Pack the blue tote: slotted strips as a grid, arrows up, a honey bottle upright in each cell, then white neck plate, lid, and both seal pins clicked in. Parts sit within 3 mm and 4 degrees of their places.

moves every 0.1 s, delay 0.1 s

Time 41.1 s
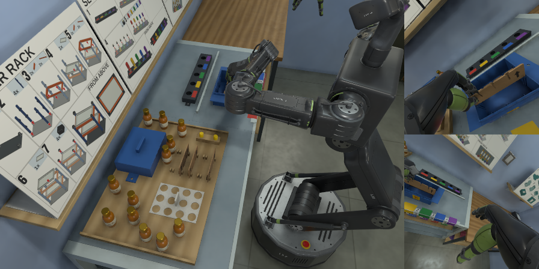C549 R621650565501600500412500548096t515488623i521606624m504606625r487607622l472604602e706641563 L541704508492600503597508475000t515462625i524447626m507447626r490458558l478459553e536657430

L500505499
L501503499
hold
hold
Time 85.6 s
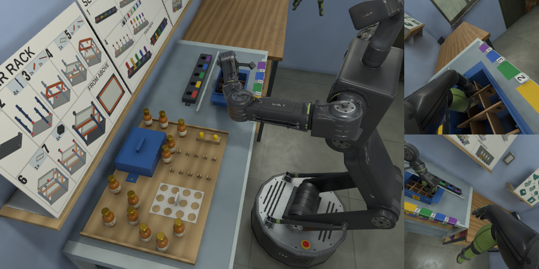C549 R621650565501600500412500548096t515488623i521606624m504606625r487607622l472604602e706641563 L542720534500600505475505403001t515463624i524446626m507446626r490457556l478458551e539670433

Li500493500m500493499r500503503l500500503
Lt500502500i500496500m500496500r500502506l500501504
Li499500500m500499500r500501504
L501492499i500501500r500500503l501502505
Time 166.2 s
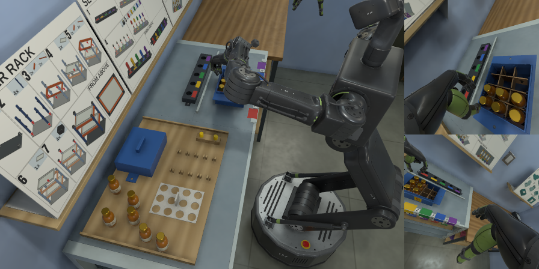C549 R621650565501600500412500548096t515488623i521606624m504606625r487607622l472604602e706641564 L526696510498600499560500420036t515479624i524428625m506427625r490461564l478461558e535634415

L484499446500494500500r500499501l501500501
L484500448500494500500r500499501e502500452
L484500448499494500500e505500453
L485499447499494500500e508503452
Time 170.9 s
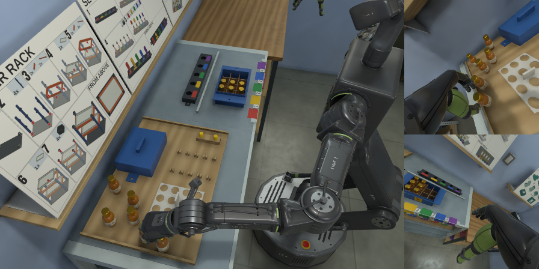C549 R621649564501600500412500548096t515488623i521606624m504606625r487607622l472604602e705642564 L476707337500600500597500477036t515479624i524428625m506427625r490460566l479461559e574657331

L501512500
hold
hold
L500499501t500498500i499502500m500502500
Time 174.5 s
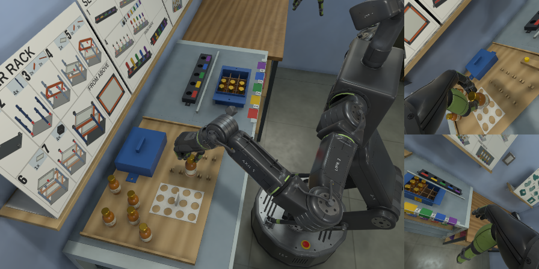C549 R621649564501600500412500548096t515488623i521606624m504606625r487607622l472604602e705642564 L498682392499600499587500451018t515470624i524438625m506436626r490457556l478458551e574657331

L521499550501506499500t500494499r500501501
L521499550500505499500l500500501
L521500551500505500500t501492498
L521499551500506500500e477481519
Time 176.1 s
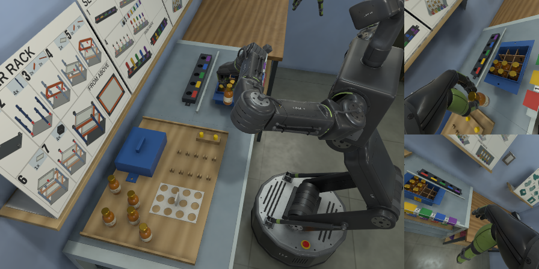C549 R621650565501600500412500548096t515488623i521606624m504606625r487607622l472604602e705642564 L534683482499600499567500426018t515471624i524438625m507436625r490458557l478458552e537626389

L522499549500505500500e498494552
L521498548500505500500e501496550
L521499548501506500500e505498551
L521499548501505500500e508499549
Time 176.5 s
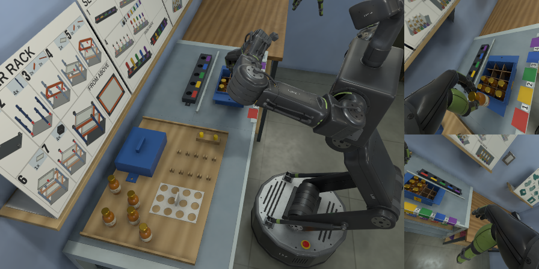C549 R621650565501600500412500548096t515488623i521606624m504606625r487607622l472604602e705642564 L542683501499600498562499421018t515471624i524438625m507436625r490458557l478458552e537625406

L522500549501504500500e511501550
L521503547501505500500e513505548
L520507545501506500500
L514513531501505500500
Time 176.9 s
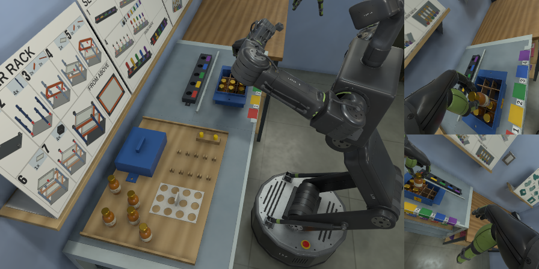C549 R621650565501600500412500548096t515488623i521606624m504606625r487607622l472604602e705642564 L551684523499600498556499417018t515471624i524438625m507436625r490458557l478458552e541625427

L507517514501503501500
L501514502
L500506498
hold
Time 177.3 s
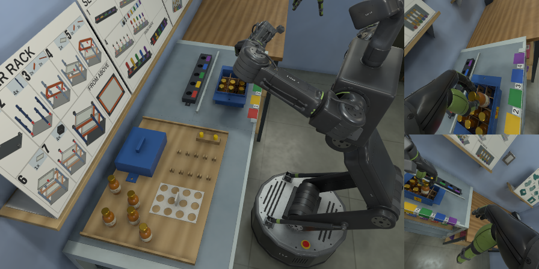C549 R621650565501600500412500548096t515488623i521606624m504606625r487607622l472604602e705642564 L554690530498600499552500415018t515471624i524438625m507436625r490458557l478458552e543630436

hold
hold
L500499499
hold
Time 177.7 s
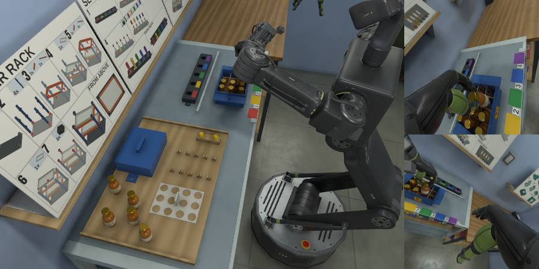C549 R621650565501600500412500548096t515488623i521606624m504606625r487607622l472604602e705642564 L554691530498600499552500415018t515471624i524438625m507436625r490458557l478458552e543630436

L500499497
hold
L500499497
hold
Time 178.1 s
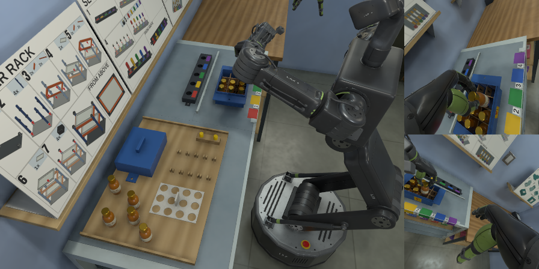C549 R621650565501600500412500548096t515488623i521606624m504606625r487607622l472604602e705642564 L553691529498600499552500415018t515471624i524438625m507436625r490458557l478458552e543630436

hold
L500498499
hold
hold
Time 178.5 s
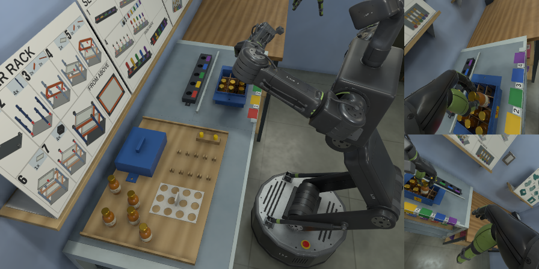C549 R621650565501600500412500548096t515488623i521606624m504606625r487607622l472604602e705642564 L553691529498600499552500415018t515471624i524438625m507436625r490458557l478458552e543630436

L501498498500501500500
hold
hold
L500503499500500498500
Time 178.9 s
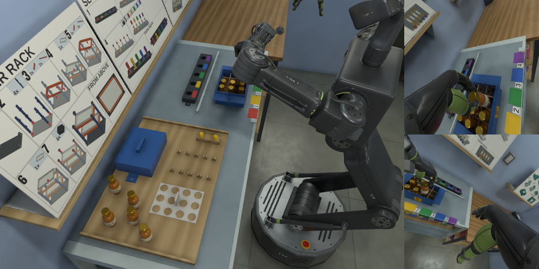C549 R621650565501600500412500548096t515488623i521606624m504606625r487607622l472604602e705642564 L553691529498600499552500414018t515471624i524438625m507436625r490458557l478458552e543630435

L499508498500499496500
L499511498
L500512498
L501513498e500504503
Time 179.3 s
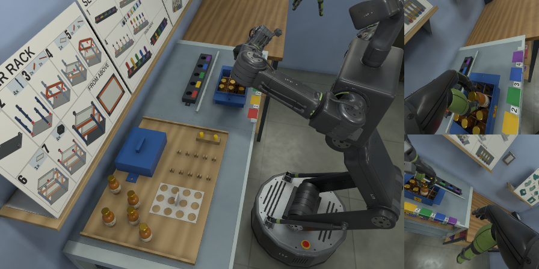C549 R621650565501600500412500548096t515488623i521606624m504606625r487607622l472604602e705642564 L553695529502600499552498415018t515471624i524438625m507436625r490458557l478458552e542633435

L501514499
L501517499
L501521498
L500523498
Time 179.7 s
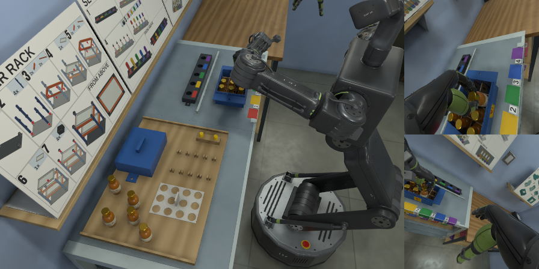C549 R621650565501600500412500548096t515488623i521606624m504606625r487607622l472604602e705642564 L553702529502600499552498415018t515471624i524438625m507436625r490458557l478458552e541636436

L501523499
L501518499
L500511498
L500504498e501500502
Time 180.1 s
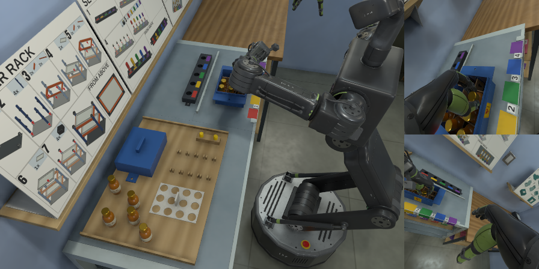C549 R621650565501600500412500548096t515488623i521606624m504606625r487607622l472604602e705642564 L553712529501600499552498415018t515471624i524438625m507436625r490458557l478458552e541643438

hold
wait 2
L500498499
L500499499t500496499i500502499m500502499
Lt500499500i500501500m500501500
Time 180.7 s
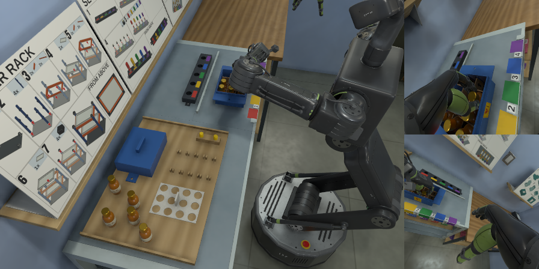C549 R621650565501600500412500548096t515488623i521606624m504606625r487607622l472604602e705642564 L553713529501600499552498415018t515471624i524438625m507436625r490458557l478458552e541642438

Lt500502500i500498500m500498500
Lt500504500i500495500m500496500
Lt500506500i500492500m500494500r500500502l500500502
Lt500506500r500503503l501501504
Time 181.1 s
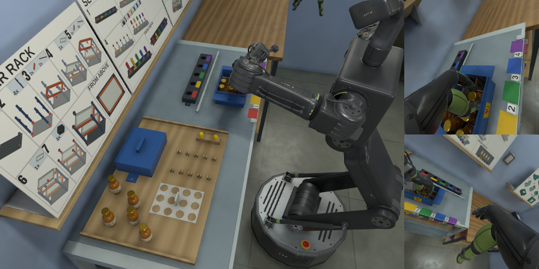C549 R621650565501600500412500548096t515488623i521606624m504606625r487607622l472604602e705642564 L553712529501600499552498415025t515473624i524434625m507432625r490458557l478459552e541642438

Lt500506500r500502506l500501503
Lt500506500i500499500r500501505l501502504
L501492498t501509501i500497500m500497500r500500504
L501481498t501510501l501501503
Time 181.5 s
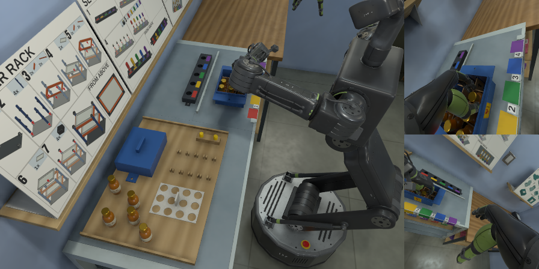C549 R621650565501600500412500548096t515488623i521606624m504606625r487607622l472604602e705642564 L553712529502600499552498415034t515478624i524429625m507429625r490460563l478461557e541641438

L497469494500498500500t500503501r500500502
L490462486500495500500t500498500r500500502l500500502
L482466474500493500500t500496500e495477475
L475477463500493500500e491482465
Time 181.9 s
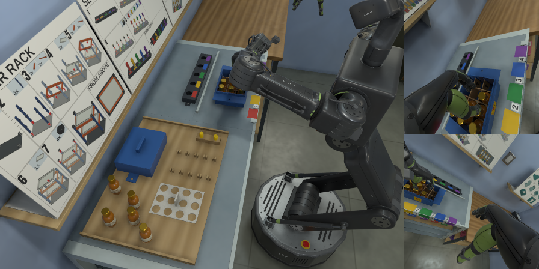C549 R621650565501600500412500548096t515488623i521606624m504606625r487607622l472604602e705642564 L551699525502600499556499417039t515481625i524427625m507427625r490460566l479461559e540636434

L471489456500494500500e489491459
L470496455500494500500e489497457
L470499455500494500500e491501457
L470499455499494501500e494500457
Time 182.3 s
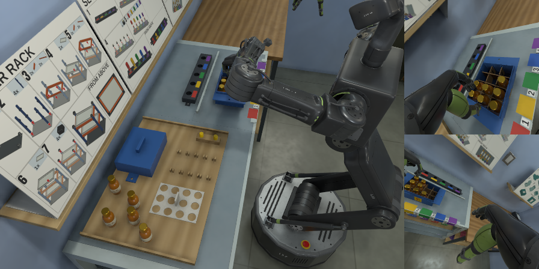C549 R621650565501600500412500548096t515488623i521606624m504606625r487607622l472604602e705642564 L539695507502600500564499423037t515480625i524427625m507427625r490460566l478461560e536631416

L470500454499494501500e497501456
L470500455500494500500e499503456
L470500455500494500500e501504456
L470499455500494500500e504505457
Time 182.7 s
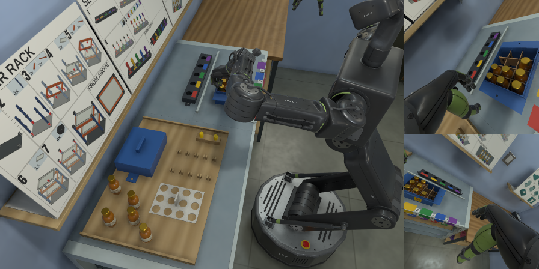C549 R621650565501600500412500548096t515488623i521606624m504606625r487607622l472604602e705642564 L524696485501600500571499430037t515480625i524427625m507427625r490460566l478461560e534632392

L469500454499494500500e506506458
L470499454499494500500e508507460
L470499455500494501500e510508461
L470500455500494501500e512507464
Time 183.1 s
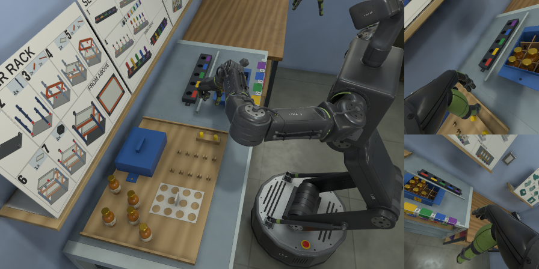C549 R621650565501600500412500548096t515488623i521606624m504606625r487607622l472604602e705642564 L513696468501600500577499436037t515480625i524427625m507427625r490460566l478461560e537635378

L469500454500494500500
L470499454500494500500
L470499455500494500500
L470499455499494501500
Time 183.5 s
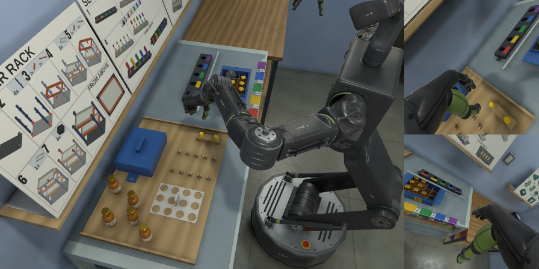C549 R621650565501600500412500548096t515488623i521606624m504606625r487607622l472604602e705642564 L500696449501600500582499443037t515480625i524427625m507427625r490460566l478461560e543639363

L469500455499494501500e513505479
L470500456500494500500
L470499456500494500500
L470500455500494501500
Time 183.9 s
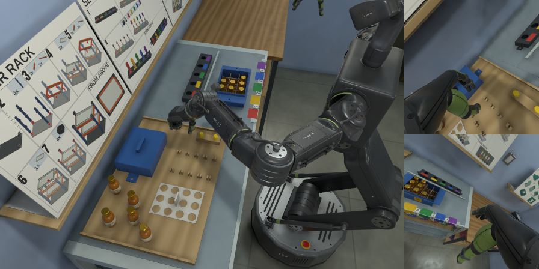C549 R621650565501600500412500548096t515488623i521606624m504606625r487607622l472604602e705642564 L485696427501600500587499451037t515480625i524427625m507427625r490460566l478461560e549643352

L469500455500494501500
L470500455500494500500
L470499455500494500500
L470499455499494501500e503500497
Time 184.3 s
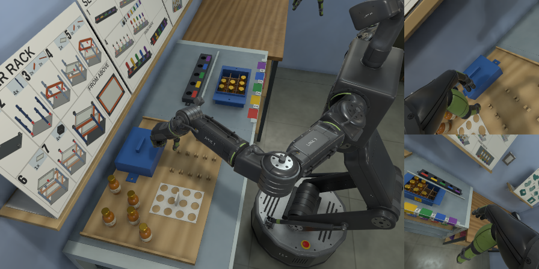C549 R621649565501600500412500548096t515488623i521606624m504606625r487607622l472604602e705642564 L474696410501600500591499458037t515480625i524427625m507427625r490460566l478461560e552645349

Re502497498 L470500456499494501500e499498501
L470499456500494501500
L470501456500494500500
L470501456500495500500
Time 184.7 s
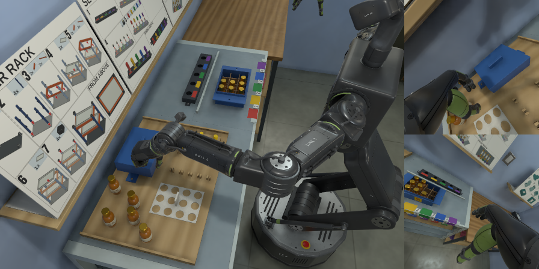C549 R621650565501600500412500548096t515488623i521606624m504606625r487607622l472604602e706641564 L459697388501600500595499467037t515480625i524427625m507427625r490460566l478461560e551646349

L472504459500495501500
L475508463499493501500
L482512473499494501500
L492515487
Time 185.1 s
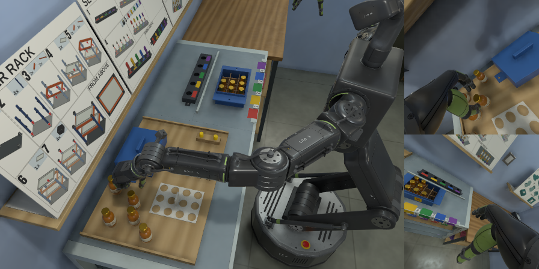C549 R621649564501600500412500548096t515488623i521606624m504606625r487607622l472604602e706641564 L450699373501600500597499475037t515480625i524427625m507427625r490460566l478461560e547648354

L499513497500498501500
L501506500500499500500
L501501500
hold
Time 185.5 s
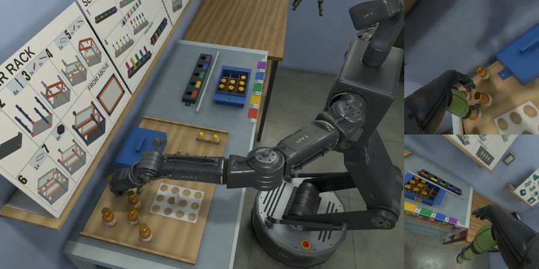C549 R621649565501600500412500548096t515488623i521606624m504606625r487607622l472604602e706641564 L448704372501600500597499476037t515480625i524427625m507427625r490460566l478461560e546650355

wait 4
L502498501
hold
hold
L501498500
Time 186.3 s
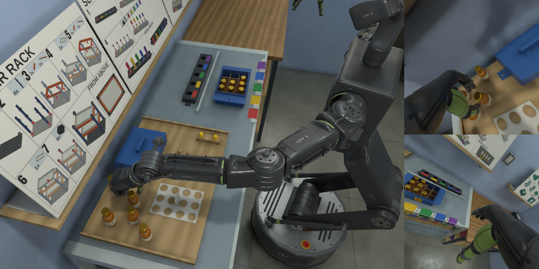C549 R621650565501600500412500548096t515488623i521606624m504606625r487607622l472604602e706641564 L449704372501600500597500476037t515480625i524427625m507427625r490460566l478461560e546650355

hold
L501500500
L500507501
L499514502500500501500e498501503
L500516502
L500514501
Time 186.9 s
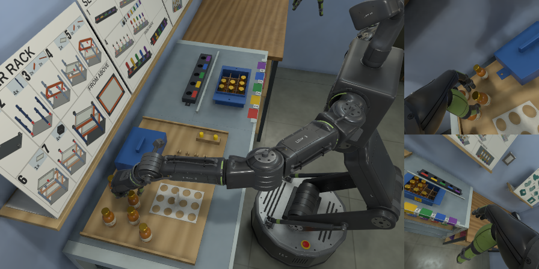C549 R621650565501600500412500548096t515488623i521606624m504606625r487607622l472604602e706642564 L448708372500600500597500476037t515480625i524427625m507427625r490460566l478461560e545650356

L501510500
hold
hold
Lt500494500i500505500m499505500
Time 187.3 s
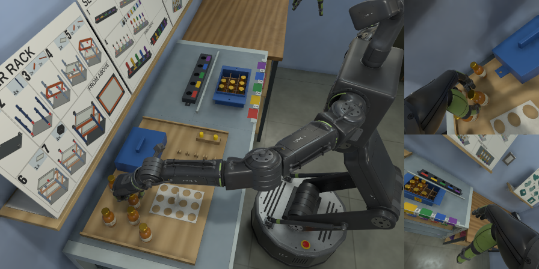C549 R621649565501600500412500548096t515488623i521606624m504606625r487607622l472604602e706642564 L448712372500600500597500476037t515480625i524427625m507427625r490460566l478461560e545652356

Lt500490500
Lt500495500i500506500m500505500
Lt500495500i500506500m500505500
Lt500497500i500505500m500505500
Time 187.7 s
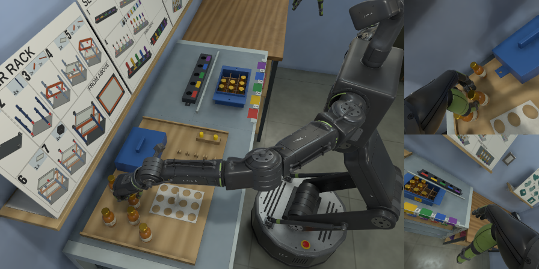C549 R621650565501600500412500548096t515488623i521606624m504606625r487607622l472604602e706642564 L448712372500600500597500476025t515472625i524433626m506432626r490460566l478461560e545651356

Lt500491498i499504499m500504499r500500499l500500499
Lt501482494i499507497m500507496r500500497l501500497
Lt502481493i499507497m500507496
Lt502483495i499509498m500509497r500500497
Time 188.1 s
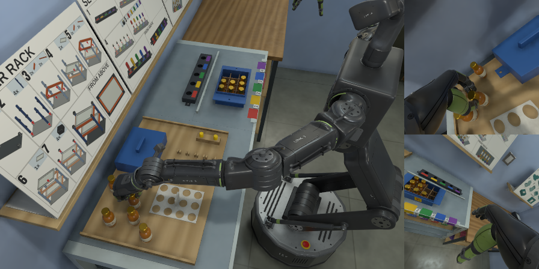C549 R621650565501600500412500548096t515488623i521606624m504606625r487607622l472604602e706642564 L448712372500600500597500476018t515468624i524436625m506435625r490460564l479461558e545652356

Lt502482494i498511497m499511496r500500497l501500497
Lt502480493i498513497m499512496
Lt502480493i498511497m499511496r500500497
Lt501483494i498509497m500509496r500500497l500500498
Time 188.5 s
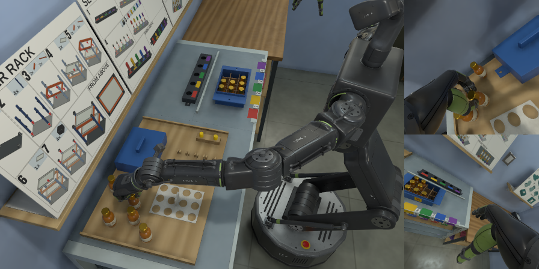C549 R621650565501600500412500548096t515488623i521606624m504606625r487607622l472604602e706642564 L448712372500600500597500476017t516468624i524437625m506436625r490460561l479461555e545652356

L501496500t501486496i499507498m500506498l500500498
L501484501t501488497i499506498r500499497l500499498
L501470501500502500500t501489497
L501456501500504500500t500490497i499505498m500505498l500499499
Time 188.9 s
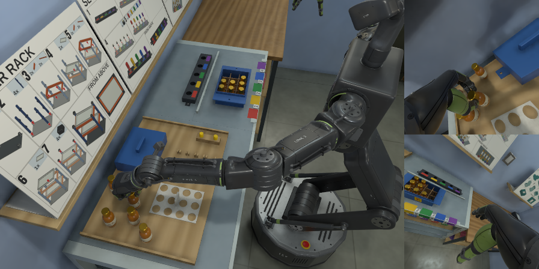C549 R620649564501600500412500548096t515488623i521606624m504606625r487607622l472604602e706642564 L448708373500600500597500476017t515469624i524436625m506436625r491460558l479460552e545651356

L502447502500506500500t500491497r499499499l500499499
L508449512499507501500t500492498i499504499m501504499
L515456523499507501500t501491497m500504498r499499499l500499499
L522470535500507500500t501488497i499506499m500506498r500498499e510488490
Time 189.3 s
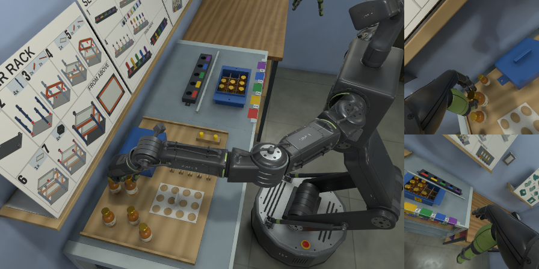C549 R621650565501600500412500548096t515488623i521606624m504606625r487607622l472604602e706642564 L450688376499600500595501467018t515469624i524436625m506435625r490459557l478459551e546645355

L527485542500507499500e510492490
L530494546500506500500t501487497i499507498e507496491
L530498547500505500500t501488497
L530498548501506500500t501490497i499505498
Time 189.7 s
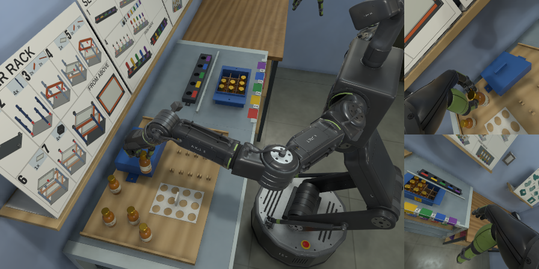C549 R621650565501600500412500548096t515488623i521606624m504606625r487607622l472604602e706642564 L461682394499600499591501459018t515469624i524436625m506435625r490457556l478458551e550642351

L530499547501506499500t501491498i499504499m500504499
L530499546500506499500t501493498i499503499
L530499547500506500500e496495506
L530499547501506500500t500494498r500500501l500500501e495493508
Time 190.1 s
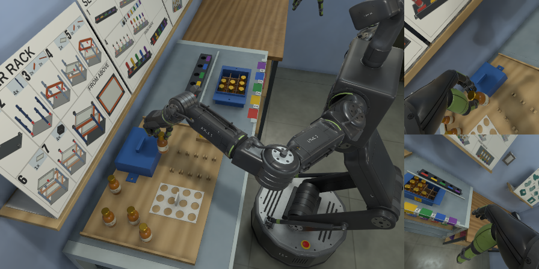C549 R621650565501600500412500548096t515488623i521606624m504606625r487607622l472604602e706642564 L473682414499600499587501451018t515469624i524436625m506435626r490457556l478458551e551641351

L530499547501506500500m500503498e493491512
L529499547500506500500m500504498e491491515
L529498547500506500500t501491498i499505499e490489518
L530499546500506499500t501487497i499506499m500506498
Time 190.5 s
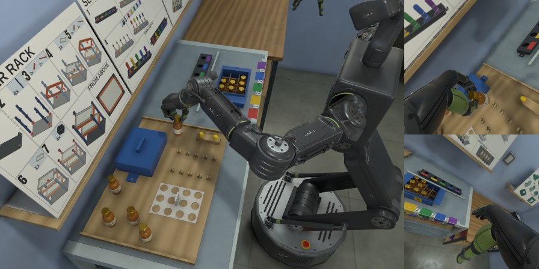C549 R621649565501600500412500548096t515488623i521606624m504606625r487607622l472604602e706642564 L487682438498600500582501443018t515469624i523436625m506435625r490457557l478458552e547637358

L530499546500506499500t501486496i499507498m500507497r500500499
L529499546501506500500l500500499
L529499546501506500500t501489497i499506498m500505498
L530499545501506500500t501491497i499505498e490487532
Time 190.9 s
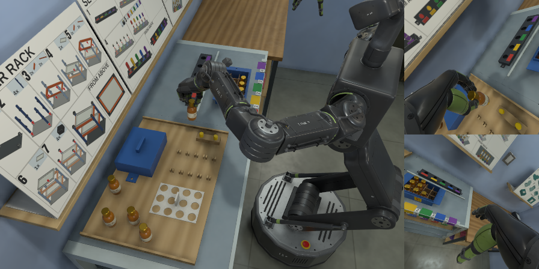C549 R621650565501600500412500548096t515488623i521606624m504606625r487607622l472604602e706642564 L499683458499600500577501436018t515469624i524436625m506436625r490457556l478458551e541633369

L530499546500506500500
L529498546500505500500t500492498i499504499
L529499546501505500500t501489497i499505499
L529499545501506500500t501485495i499507498m500507497e495491540
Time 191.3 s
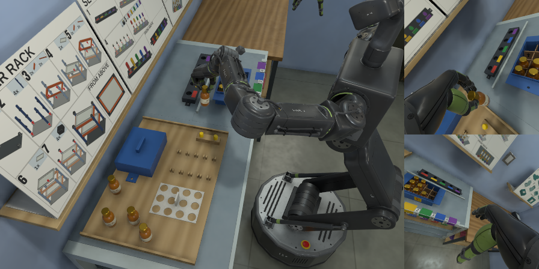C549 R621650565501600500412500548096t515488623i521606624m504606625r487607622l472604602e706642564 L511683479498600500571501430018t515469624i523436625m506435625r490457556l478458551e537629384

L530499545500506500500t501485496e497490542
L530498545500506500500t501486496e499492544
L530498545501506500500m500507498e500497544
L529499545501506500500e503498544
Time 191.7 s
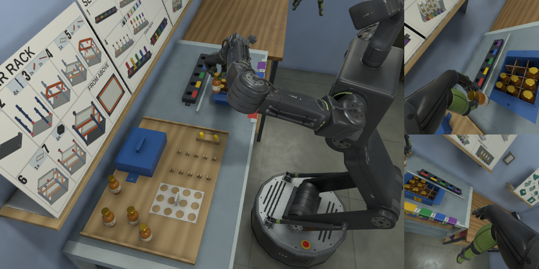C549 R621650565501600500412501548096t515488623i521606624m504606625r487607622l472604602e706642564 L524683499499600500564501424017t515469624i524436625m506436625r490457556l478458551e536625403

L529499545501505500500t501488496e506498545
L529499544501505500500i499506499m500506498e508499545
L529500544501505500500t500489497e511500545
L528505543501505500500
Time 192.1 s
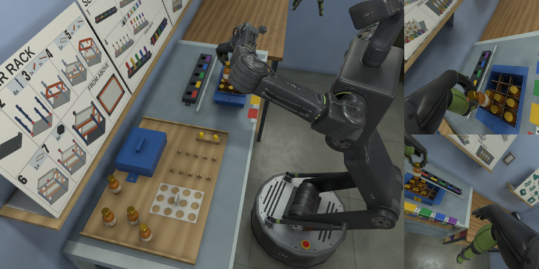C549 R621650565501600500412500548096t515488623i521606624m504606625r487607622l472604602e706642564 L534683517499600500559501419018t515469624i524436625m506436625r490457556l478458551e538625418

L525510538501506500500t500490497
L516514524501505501500i499505498m500505498
L507516509501503501500t501491498i500504498
L502512500t501492498m500504498
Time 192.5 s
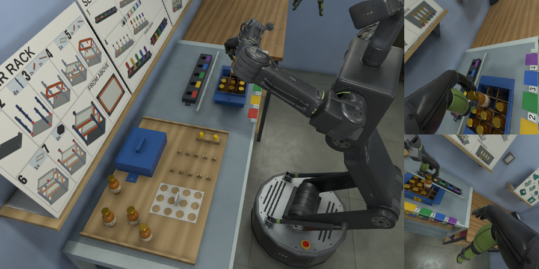C549 R621650565501600500412500548096t515488623i521606624m504606625r487607622l472604602e705642564 L543690531498600501553502415018t515469624i524436625m506436625r490457556l478458551e542629434

L501504498500501500500t501491498
Lt501489497i499505499m500505498
Lt501487497m500506498
Lt501487496i498506498
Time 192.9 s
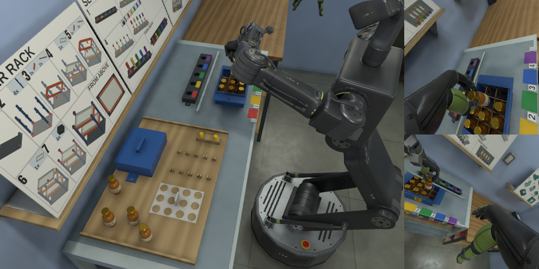C549 R621650565501600500412500548096t515488623i521606624m504606625r487607622l472604602e705642564 L543691531498600501552501415018t515469624i524436625m506435625r490457556l478458551e542630435

L500499499
Lt501490497i499505499
Lm500506498
Lt501489497i499506499
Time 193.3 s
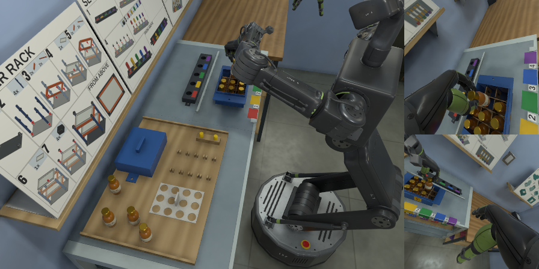C549 R621650565501600500412500548096t515488623i521606624m504606625r487607622l472604602e705642564 L543691531498600501552501415018t515469624i524436625m506435625r490457556l478458551e542630435

Lt501490497
hold
Lt501492498i499505498m500505498
L500502497
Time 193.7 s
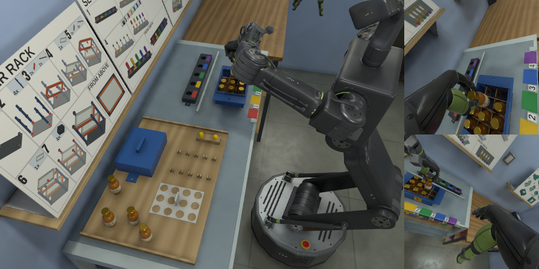C549 R621650565501600500412500548096t515488623i521606624m504606625r487607622l472604602e705642564 L543691531498600501552501415018t515469624i524436625m506435625r490457556l478458551e542630435

L499507496500500499500t501492498i500504499
L499511496t501491498
L500512498t501489497i499505499
L501513499t500490497e501504504
